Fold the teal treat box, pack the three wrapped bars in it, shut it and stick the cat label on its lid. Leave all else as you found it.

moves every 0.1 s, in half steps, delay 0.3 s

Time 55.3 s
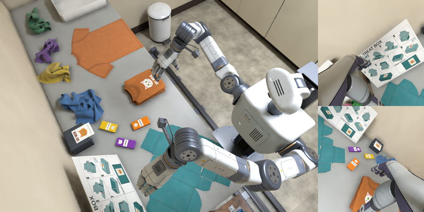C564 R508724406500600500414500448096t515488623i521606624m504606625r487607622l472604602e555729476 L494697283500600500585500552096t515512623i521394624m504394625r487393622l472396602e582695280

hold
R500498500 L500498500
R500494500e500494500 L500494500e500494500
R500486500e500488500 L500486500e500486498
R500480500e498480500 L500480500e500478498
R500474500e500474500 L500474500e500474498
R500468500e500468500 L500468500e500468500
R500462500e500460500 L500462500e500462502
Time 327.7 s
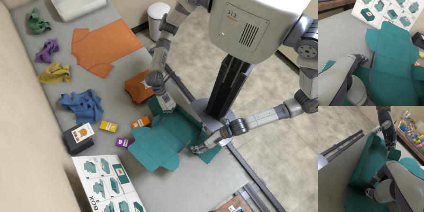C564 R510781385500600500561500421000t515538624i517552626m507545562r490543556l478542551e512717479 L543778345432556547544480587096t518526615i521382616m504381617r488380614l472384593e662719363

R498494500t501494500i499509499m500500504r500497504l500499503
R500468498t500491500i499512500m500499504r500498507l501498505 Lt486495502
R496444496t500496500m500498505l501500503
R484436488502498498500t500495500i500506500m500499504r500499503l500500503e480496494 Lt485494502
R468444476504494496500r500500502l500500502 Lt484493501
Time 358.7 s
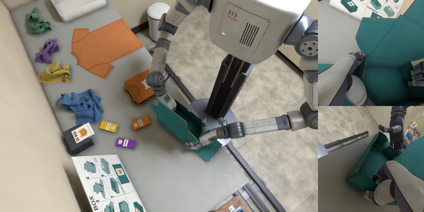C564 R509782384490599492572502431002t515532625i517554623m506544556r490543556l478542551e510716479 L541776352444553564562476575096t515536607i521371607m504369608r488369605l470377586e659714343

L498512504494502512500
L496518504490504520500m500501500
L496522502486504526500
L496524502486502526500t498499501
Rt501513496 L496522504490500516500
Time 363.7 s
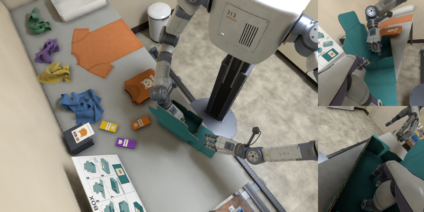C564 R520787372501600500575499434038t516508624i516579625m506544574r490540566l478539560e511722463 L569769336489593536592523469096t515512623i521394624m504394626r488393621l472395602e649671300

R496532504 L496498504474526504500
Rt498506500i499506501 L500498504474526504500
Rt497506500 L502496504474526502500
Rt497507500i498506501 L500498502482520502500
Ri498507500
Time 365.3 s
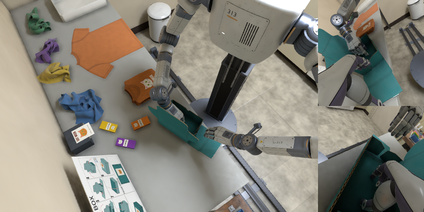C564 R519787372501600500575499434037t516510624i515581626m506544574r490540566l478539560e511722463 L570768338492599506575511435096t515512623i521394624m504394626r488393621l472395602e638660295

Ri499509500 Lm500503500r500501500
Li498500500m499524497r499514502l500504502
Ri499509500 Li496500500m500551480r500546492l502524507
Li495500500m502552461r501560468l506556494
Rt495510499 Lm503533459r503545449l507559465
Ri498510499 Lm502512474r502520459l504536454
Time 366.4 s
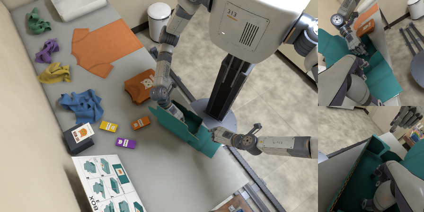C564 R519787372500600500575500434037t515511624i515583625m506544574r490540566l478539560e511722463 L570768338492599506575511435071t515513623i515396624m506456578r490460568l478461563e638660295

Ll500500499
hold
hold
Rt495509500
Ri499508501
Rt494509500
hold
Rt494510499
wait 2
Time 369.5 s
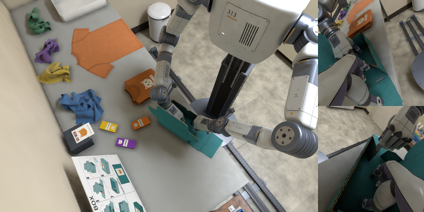C564 R519787372500600500575500434037t515512625i515583625m506544574r490540566l478539560e511722463 L551779358500600499578500438053t515500625i515407627m506456574r490460566l479461560e600668301

Rt498506500 L505480450504500502500t501476496i501523499m500500497r500500497l501499497
Rt498506499 L519468440508500508500t501483496i501517497m500500497r500500497l501499497
L535464439510500512500t501490496i501511496m500500497r500500497
Rt499505500i500504500 L547478433510500512500t501493498i501507497m500500497r500500497l500500498
Rt500507500i500495499m500500499r500500498l501500499 L551496429510502510500t499529499i498475495m500500506r500500505l499501505
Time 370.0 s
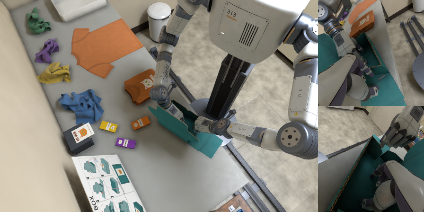C564 R519787372501600500575499434036t516512625i515582626m506544574r490540566l478539560e511722463 L553775351497600502578504438005t516467622i516436627m506456570r490460562l479460555e609665297

Rt501512499i501485498m500500497r500500497l501500497 L553506427508500508500t499525492i499480483
Rt502521496i503476496r500500497 L547508435508500508500t499517485i499487483m500500505
Rt502519497m500500497r500500497l501500497 L527506460t500500489i500499493
Rt501510499i502488499m500500497r500500497 Lt499491497i501508497m500500498r500500499l501499499
R496522508t500496501i500499501m500500497r500500497l501500498 Lt499500499i500499500m499500500r500500501l501500500
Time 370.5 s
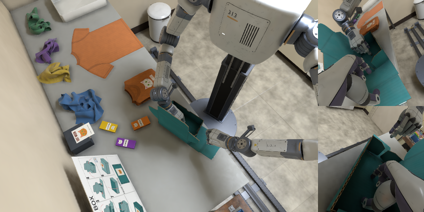C564 R520787371500600500575500434028t515518624i515578625m506544572r490540564l479539557e511722462 L566772334487599510577516438029t517484613i516423610m506457574r490460565l478461559e641668297

Rt499491502i499503501m500500497r500500497l500500498 Lt500503498i500498498m500500501
Rt499489502i499506501m500500497l500500498 Lm500500501
Rt499487502i499507501m500500497r500501498l500501499
Rt500486503i500508502m501500500r500502500 L500502502
Rt500486503i500509502m500500502r500501501l500501502
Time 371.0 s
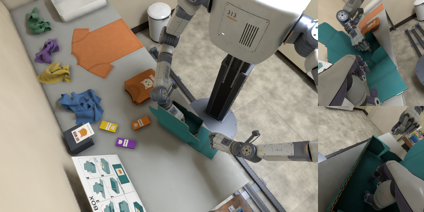C564 R520788371501600499575498434013t516529622i516570624m506544567r490540559l479539554e511722462 L567772332486599510577517438028t516483607i516423608m506457574r491460566l479461559e643668298

Rt500486502m500500504r500500503l500500503
Ri499509501 L498500500
Rm500500503r500500503l500499502
Rt500488502i499509501
R498516508502498500500t500490502m500500502l500500501
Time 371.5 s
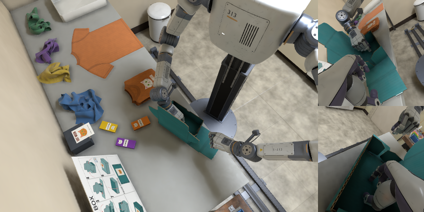C564 R520788371501600499575499434019t515524623i516572624m506544569r490541561l479540556e511722462 L567772333486599510577517438029t516484607i516423608m506457574r491460566l479461559e643668298

R500504506i499508501m500500502r500500502l501500502
R502492504502496500500t500493501i499505501m500500503l500500502
R502480502500496500500r500500502
R502476500l500500501
R502488502500498500500r500499501
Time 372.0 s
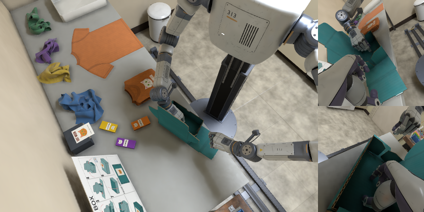C564 R520787372501600501577500436031t515515624i515579625m506544573r490541565l479539558e511722463 L567772333487599511577517438029t516484607i516423608m506457574r491460566l479461559e643668298

R500498500
hold
hold
hold
Le510508504
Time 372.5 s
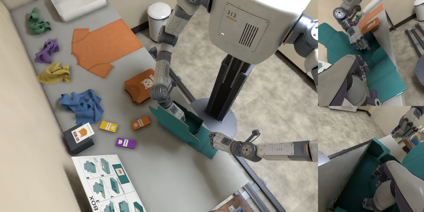C564 R520784372500600500578500437032t515514624i515579625m506544574r490540566l479539559e510721463 L567772333487599510577517438029t516484607i516423608m506457574r491460566l479461559e643668298

Le518516508
Le522520512
Le524522514
Le526524516
Le526526516
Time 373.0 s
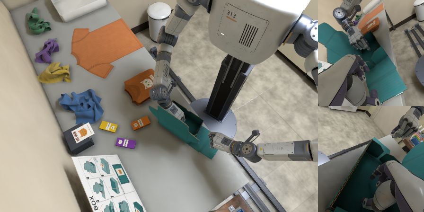C564 R520784372501600500578500437032t515514624i515579625m506544574r490540566l479539559e510721463 L567772333487599511577517438029t516484607i516423608m506457574r491460566l479461559e646671299

Le526526518
Le528528522
Le528532524
Le526534526
Le526534528
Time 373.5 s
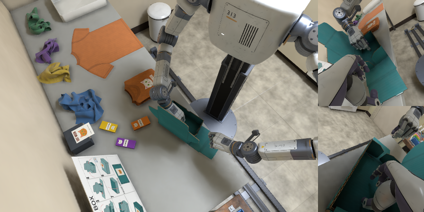C564 R520784372501600500578500437032t515514624i515579625m506544574r490540566l479539559e510721463 L567772333487599511577517438029t516484607i516423608m506457574r491460566l479461559e653677304

Le524534530
Le522536532
Le516528526
hold
hold
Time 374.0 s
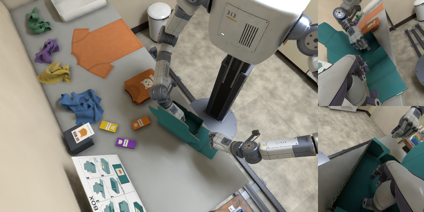C564 R520784372501600500578500437032t515514624i515579625m506544574r490540566l479539559e510721463 L567772333487599511577517438029t516484607i516423608m506457574r491460566l479461559e659686312

hold
hold
Re466486501
Re436472501
Re428464499
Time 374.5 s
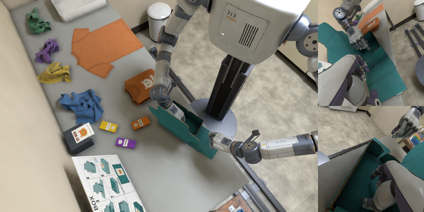C564 R520784372501600500578500437032t515514624i515579625m506544574r490540566l479539559e510721463 L567772333487599511577517438029t516484607i516423608m506457574r491460566l479461559e660688313

Re432464493
R500500500e436464489
Re440462485
Re444462483
Re448462479
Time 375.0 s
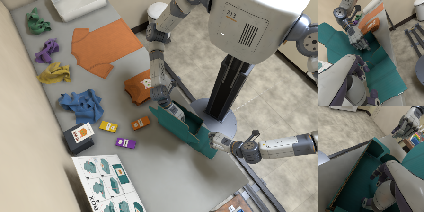C564 R520784372500600501578500437032t515514624i515579625m506544574r490540566l479539559e492713462 L567772333487599511577517438029t516484607i516423608m506457574r491460566l479461559e660688313

Re452462475
Re454460473
Re458462471
Re460462469
Re465462465
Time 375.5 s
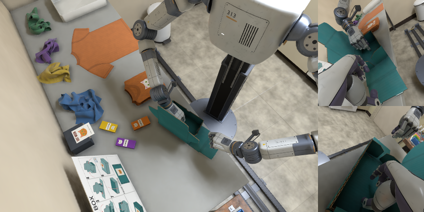C564 R520784372500600500578500437032t515514624i515579625m506544574r490540566l479539559e479702456 L567772333487599511577517438029t516484607i516423608m506457574r491460566l479461559e660688313

Re469462466
Re478470474
hold
hold
hold
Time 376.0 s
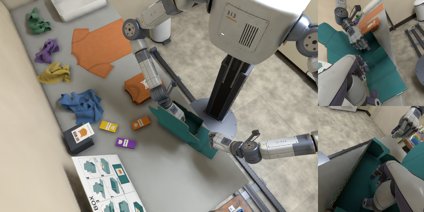C564 R520784372500600500578500437032t515514624i515579625m506544574r490540566l479539559e470693448 L567772333487599511577517438029t516484607i516423608m506457574r491460566l479461559e660688313

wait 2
L500500498
R502500498 L502500496 B500499500
R502500496 L502500496 B499498500
R502500494 L502500496 B499497500
R504500494 L504500494 B499496500
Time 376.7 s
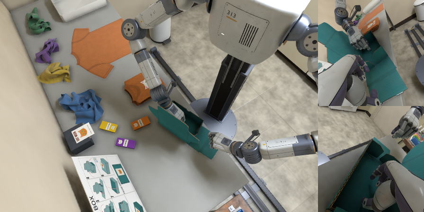C564 R520784372500600500578500437032t515514624i515579625m506544574r490540566l479539559e470692447 L567772332487599511577517438029t516484607i516423608m506457574r491460566l479461559e660688313

R504500492 L504500490 B498495500
R506500490 L506500490 B498495500
R508500488 L508500488 B498494500
R510500488 L508500488 B498493500
R508500486 L508500486 B497492500
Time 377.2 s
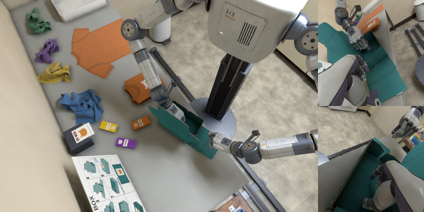C564 R520784372500600500578500437032t515514624i515579625m506544574r490540566l479539559e469693447 L567772333487599511577517438029t516484607i516423608m506457574r491460566l479461559e660687315

R508500484 L510500484 B496492500
R510500482 L512500482 B496491500
R512500482 L512500482 B497490500
R510500480 L510502480 B497489500
R510500478 L510502478 B496489500
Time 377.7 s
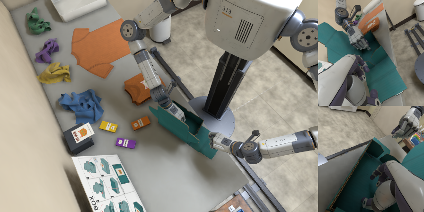C564 R520784372500600500578500437032t515514624i515579625m506544574r490540566l479539559e468695448 L568772333487599511577517438029t516484607i516423608m506457574r491460566l479461559e659686320

R512500478 L512500478 B495488500
R516500478 L516498478 B495487500
R516498476 L516500478 B495487500
R514500476 L514500476 B495487500
R514500474 L514500472 B495486500
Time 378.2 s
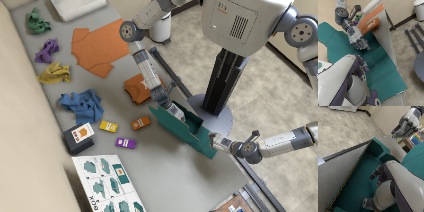C564 R520784372501600500578500437032t515514624i515579625m506544574r490540566l479539559e467697449 L567772332487599511577517438029t516484607i516423608m506457574r491460566l479461559e657685325

R514500472 L516500470 B495485500
R516500472 L516500472 B495485501
R516500474e510502470 L516500474 B494485501
R518500472 L516500474 B494485500
R518500470 L518500472 B495484500
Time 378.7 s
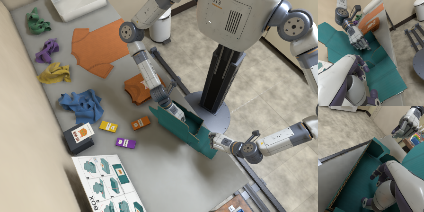C564 R520784372501600501578500437032t515514624i515579625m506544574r490540566l479539559e466699449 L567772332486599511577517439029t516484607i516423608m506457574r491460566l479461559e654684332

R518500470 L516500470 B495484500
R516500468 L516502468 B494484500
R516500470 L518500470 B494484500
R518500472 L520498470 B494484500
R520498472 L518500470 B494484500
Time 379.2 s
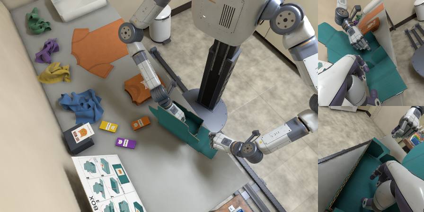C564 R520784371501600501578500437032t515514624i515579625m506544574r490540566l479539559e465700449 L567773332487599511577517439029t516484607i516423608m506457574r491460566l479461559e649684340

R518500470 L518500470 B494484500
R516500468 L516500470 B494484500
R518500470 L518500470 B494484500
R518500470 L518502470 B494484500
R516500472 L516500472 B494484500
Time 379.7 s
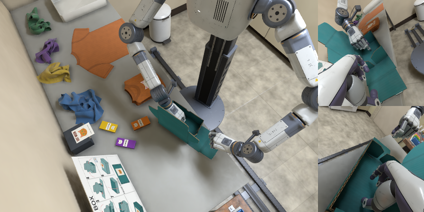C564 R520784371501600501578500437032t515514624i515579625m506544574r490540566l479539559e465701450 L568772332486599511577517439029t516484607i516423608m506457574r491460566l479461559e644683348

R516498472 L516500472 B494485500
R516500472 L516500472 B495485500
R516500472 L516500472 B495485500
R516500474 L514502472 B494486500
R516500476 L514500476 B495487500
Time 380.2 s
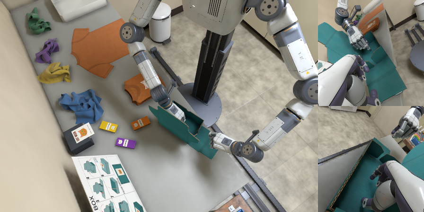C564 R520784372500600500578500437032t515514624i515579625m506544574r490540566l479539559e466702451 L568772332486599511577517438029t516484607i516423608m506457574r491460566l479461559e638683355

R516500476 L516500478 B496487500
R514500476 L514500476 B495487500
R512500476 L512500476 B495487500
R512500478 L512500478 B496488500
R512500480 L512500480 B496489500
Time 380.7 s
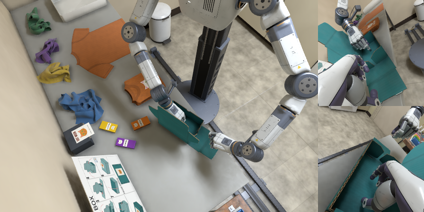C564 R520784372501600501578500437032t515514624i515579625m506544574r490540566l479539559e468702452 L568773333486598511577517439029t516484607i516423608m506457574r491460566l479461559e632684361

R512500482 L512500480 B496490500
R512500482e514494480 L512500482 B497491500
R510500482 L510500484 B497491500
R508500484 L508502484 B497492500
R508500486 L508500486 B497493500
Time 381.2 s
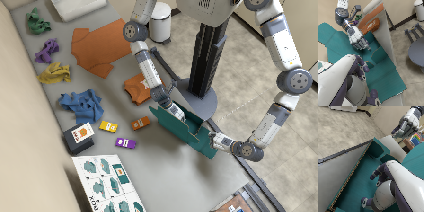C564 R520784372501600501578500437032t515514624i515579625m506544574r490540566l479539559e470702452 L568772333486598510577517439029t516484607i516423608m506457574r491460566l479461559e626684365

R508500488 L506500488 B497493500
R508500490 L506500490 B498494501
R504500492 L506500492 B499495501
R504500492 L506500492 B499496500
R502500492 L504502492 B498497499
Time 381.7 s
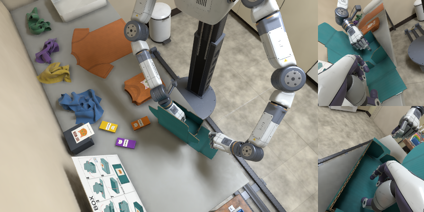C564 R520784372501600500578500437032t515514624i515579625m506544574r490540566l479539559e471701453 L568772333486598511577517439029t516484607i516423608m506457574r491460566l479461559e622685368

R502500496 B499498500
R502500498 L502500498
B500499500
hold
hold
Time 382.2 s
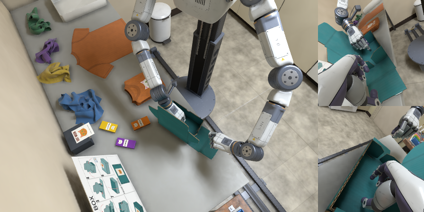C564 R520784372500600500578500437032t515514624i515579625m506544574r490540566l479539559e472701453 L568772333486599510577517439029t516484607i516423608m506457574r491460566l479461559e620685369

hold
hold
hold
Re494504500 Le506502500
R500498500e488508500 L500498500e512504498
